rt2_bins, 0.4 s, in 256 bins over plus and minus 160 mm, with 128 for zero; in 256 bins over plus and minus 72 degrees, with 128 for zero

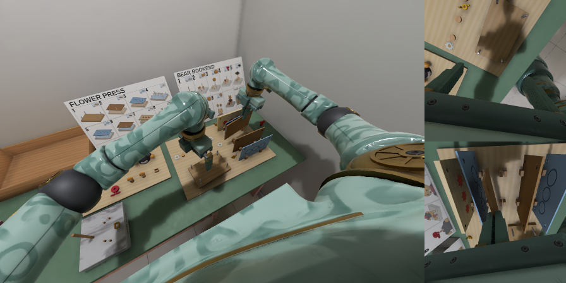R 489 -398 986, 4 15 -99, -98 -19 -6, 2. L 370 -109 1017, 0 0 -100, -96 -27 -1, 110. Base. Camera 110 -35 1441, 54 -28 -79, -46 -89 0

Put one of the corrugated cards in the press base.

0 96 171 144 133 93 132 255 128 128 128 128 128 128 0 128 128 128
